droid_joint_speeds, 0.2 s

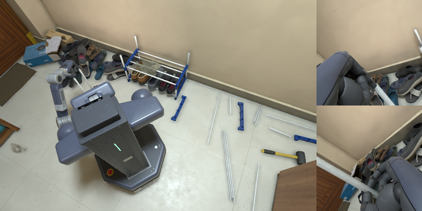R joints -61 26 50 52 16 23 58, 626 65 295, 71 70 2, 70 -71 -4, 1, tips 18 33 107, 19 54 108, 6 45 63, -10 43 56, -22 42 51. L joints 18 61 -28 90 45 -77 1, 618 67 579, 33 -31 -89, -77 46 -44, 0, tips 21 -44 80, 18 -48 125, 6 -43 74, -10 -41 66, -22 -38 60. Torso joints 17. Base. Camera -448 -77 1586, 44 -19 -88, -48 -88 -5

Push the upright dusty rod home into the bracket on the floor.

[0.00, 0.00, 0.00, 0.00, 0.00, 0.00, 0.00, 1.00, -0.012, -0.063, 0.028, -0.020, 0.079, 0.067, 0.000, 0.000, 0.000, 0.000, 0.000, 0.000, 0.000, 0.000, 0.000, 0.00, -0.04, -0.01, 0.01, -0.01, 0.02, -0.01, 1.00, 0.000, 0.000, 0.000, 0.000, 0.000, 0.000, 0.000, 0.000, 0.000, 0.000, 0.000, 0.000, 0.000, 0.000, 0.000, 0.000, 0.000, 0.000, 0.00]
